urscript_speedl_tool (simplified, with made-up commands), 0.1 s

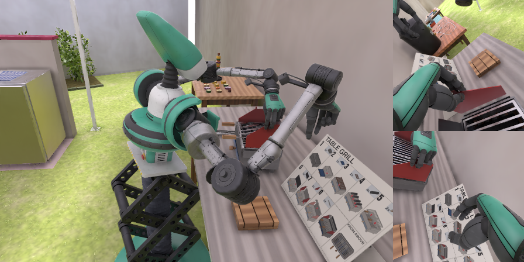R 363 344 682, 0 100 0, 63 0 78, 32, tips 15 23 124, 24 71 126, 6 71 125, -10 41 66, -21 40 60. L 311 453 948, -3 99 -13, -1 13 99, 0, tips 14 -41 123, 23 -50 125, 5 -52 124, -10 -43 56, -22 -42 51. Base. Camera 709, 1 45 89, 100 -2 0

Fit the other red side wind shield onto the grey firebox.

right: speedl(in_tool([0.000, 0.000, 0.000, 0.00, 0.00, 0.00]), a=5)
right: rq_move(169)
right: set_thumb([0.000, 0.000, 0.000])
right: set_index([0.000, 0.000, 0.000])
right: set_middle([0.000, 0.000, 0.000])
right: set_ring([0.000, 0.000, 0.000])
right: set_little([0.000, 0.000, 0.000])
left: speedl(in_tool([0.002, 0.004, 0.014, 0.04, 0.03, -0.01]), a=5)
left: rq_move(255)
left: set_thumb([0.000, 0.000, 0.000])
left: set_index([0.000, 0.000, 0.000])
left: set_middle([0.000, 0.000, 0.000])
left: set_ring([0.000, 0.000, 0.000])
left: set_little([0.000, 0.000, 0.000])
set_base([0.000, 0.000, 0.00])
